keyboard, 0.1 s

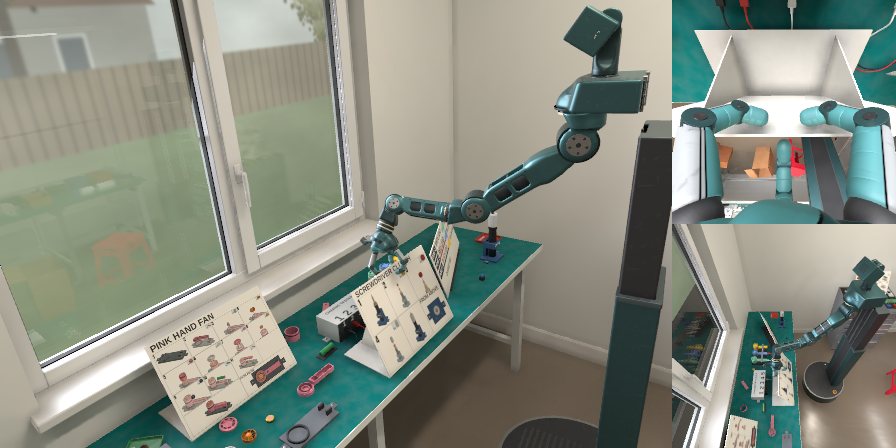R 114 792 1485, 14 98 -13, 94 -9 34, 40, tips 0 -28 137, 25 14 136, -25 14 137. Base. Camera 1803, -4 37 93, 100 10 0

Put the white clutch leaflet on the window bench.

> a3 r10 w3
